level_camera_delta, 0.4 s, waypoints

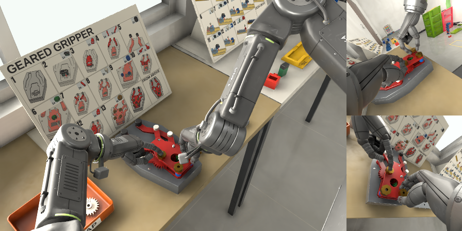R 50 625 461, 0 100 -3, -39 3 92, 15, tips 11 27 104, 20 53 105, 4 55 105, -9 36 47, -19 35 42. L -66 636 440, 36 93 -5, -68 22 -69, 0, tips 27 -65 79, 24 -92 102, 4 -33 54, -8 -31 50, -19 -31 46. Base. Camera 701, 1 72 69, 100 -1 0

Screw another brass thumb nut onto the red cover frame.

R500499501503547500486t503509498i498496498m501493497r500499500l500500500 L499504499499500502500t500500500i497510503m500500500r500500499l501500500 B500500500
